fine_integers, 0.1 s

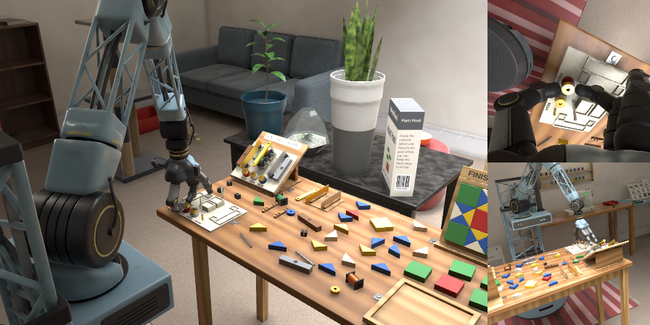R 546 333 29, 5 1 -100, 94 35 5, 23, tips 0 -25 158, 30 111 168, 0 21 160, -30 108 169. Base. Camera -212 -713 754, 64 65 -41, 71 -71 -2
54642,33309,2912,17693,25530,555,2274,0,-2515,15762,3034,11108,16817,0,2088,16020,-3034,10813,16915,0,0,0

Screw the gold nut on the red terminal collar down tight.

54714,33142,3167,17531,26027,154,2282,0,-2490,15777,3034,12033,16099,0,2162,16015,-3034,11948,16096,6,1,0
